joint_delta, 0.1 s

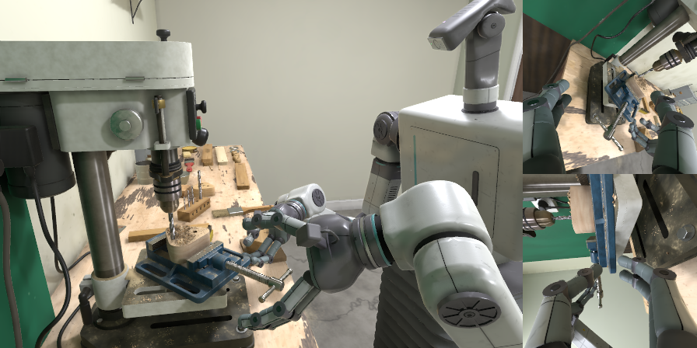R joints 13 3 -11 120 -143 43 -29, 605 -8 977, 81 58 -11, -9 -6 -99, 22, tips 0 -19 144, 12 19 146, -12 21 146. L joints 41 20 6 112 -126 83 -67, 655 194 1071, 71 -55 -44, -20 -76 62, 117, tips 0 69 147, 12 -65 147, -12 -65 147. Torso joints 188. Camera 760 565 1338, -28 -90 -32, -95 30 -1

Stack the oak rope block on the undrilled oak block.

R480526539531525510505537t500480501i500520500m500521501 L548440489523411598786497t500498499i500500500m500500500
